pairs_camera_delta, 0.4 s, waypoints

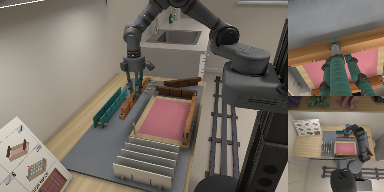R -38 -13 1077, 3 86 50, -21 -49 85, 33. Base. Camera 671, -3 -86 -50

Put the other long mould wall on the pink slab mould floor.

position x=+48 y=+2 z=-18 rotation rx=+0.1 ry=+0.2 rz=-0.1 grip=-9 | base forward=+0 left=+0 turn_left=+0.0
